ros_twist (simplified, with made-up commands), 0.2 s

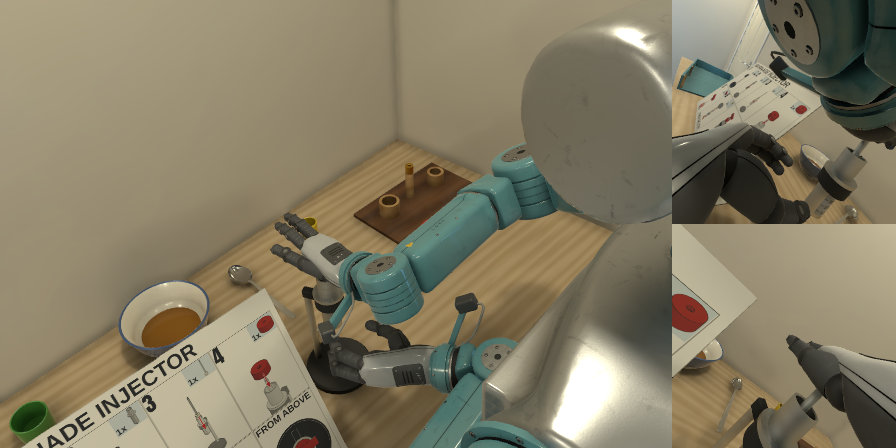R 514 -19 191, 45 -10 -89, 86 -19 46, 29, tips 55 104 74, 27 143 97, 4 153 102. L 408 5 160, 92 -23 -31, -25 -97 0, 44, tips 15 -17 124, 24 -76 126, 6 -76 125. Base. Camera -16 375 857, 58 -49 -65, -71 -70 -10

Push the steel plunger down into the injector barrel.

right_twist: {linear: {x: 0.000, y: 0.002, z: -0.049}, angular: {x: 0.00, y: 0.00, z: 0.00}}
right_gripper: {position: 0.029}
right_thumb: {thumb_x: 0.000, thumb_y: 0.000, thumb_z: 0.000}
right_index: {index_x: 0.000, index_y: 0.000, index_z: 0.000}
right_middle: {middle_x: 0.000, middle_y: 0.000, middle_z: 0.000}
left_twist: {linear: {x: 0.000, y: 0.000, z: 0.000}, angular: {x: 0.00, y: 0.00, z: 0.00}}
left_gripper: {position: 0.044}
left_thumb: {thumb_x: 0.000, thumb_y: 0.000, thumb_z: 0.000}
left_index: {index_x: 0.000, index_y: 0.000, index_z: 0.000}
left_middle: {middle_x: 0.000, middle_y: 0.000, middle_z: 0.000}
cmd_vel: {linear: {x: 0.000, y: 0.000}, angular: {z: 0.00}}
